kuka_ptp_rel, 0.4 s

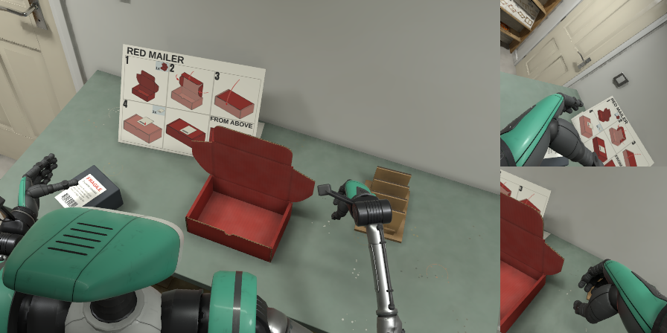R joints -31 60 60 125 76 -75 31, 408 -432 198, 13 27 -96, 96 -29 5, 23, tips 15 28 124, 21 66 125, 4 66 125, -12 67 122, -28 69 109. L joints -16 19 18 144 35 -37 91, 467 240 222, 69 -72 -1, -72 -68 14, 96, tips 15 12 123, 21 -106 124, 4 -106 125, -13 -107 122, -28 -104 102. Torso joints 236. Base. Camera -342 -224 1280, 63 0 -78, 4 -100 3

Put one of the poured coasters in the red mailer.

R: PTP_REL {A1 -2.71, A2 10.25, A3 -5.51, A4 -8.10, A5 -10.95, A6 2.33, A7 -3.74}
R: GRIP(24.2)
